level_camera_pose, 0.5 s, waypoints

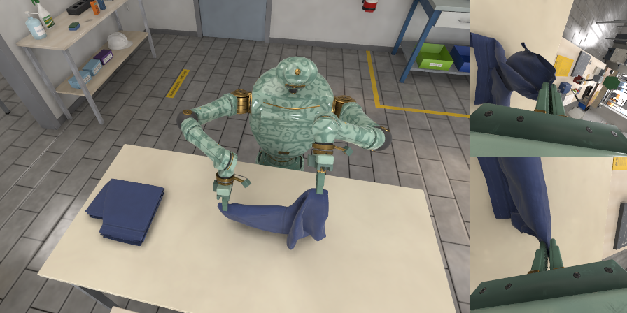R -63 951 576, -4 94 -34, -12 -35 -93, 6. L 256 758 517, -7 75 -65, -10 -66 -75, 3. Base. Camera 1106, -2 75 66, 100 3 0
R484738394496594466488465407006 L564689379493575435490434425003 B500500500

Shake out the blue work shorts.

R475737395496594465488465407004 L555689381492575434491434425000
